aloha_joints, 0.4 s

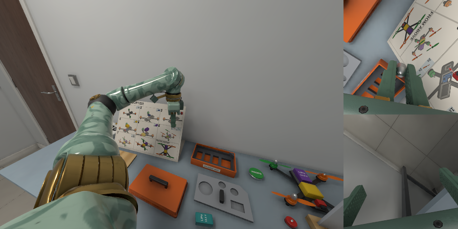R joints 153 80 -139 124 -116 105 -172, 398 -379 137, 0 0 -100, 0 100 0, 110. L joints -17 93 49 106 150 -137 45, 400 487 218, 0 -1 -100, 44 90 -1, 14. Torso joints 237. Base. Head 60 26. Camera 157 80 502, 45 78 -44, 86 -50 0
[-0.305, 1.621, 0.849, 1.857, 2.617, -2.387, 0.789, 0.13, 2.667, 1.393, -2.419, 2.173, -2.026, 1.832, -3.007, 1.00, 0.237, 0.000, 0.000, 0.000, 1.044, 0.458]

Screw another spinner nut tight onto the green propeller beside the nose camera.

[-0.302, 1.617, 0.850, 1.861, 2.619, -2.392, 0.793, 0.00, 2.669, 1.395, -2.419, 2.176, -2.028, 1.835, -3.007, 1.00, 0.237, 0.047, -0.031, -0.245, 1.043, 0.458]
